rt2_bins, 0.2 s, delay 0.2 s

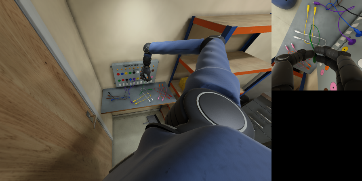R 614 -705 238, 4 -5 -100, 100 -5 4, 0, tips 0 -17 160, 15 1 159, -15 8 161. Base. Head -44 46. Camera 112 -67 912, 49 -48 -73, -70 -72 0

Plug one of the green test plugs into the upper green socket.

0 149 154 142 128 129 198 255 128 129 127 128 127 127 128 127 128 128 128 128 128 128
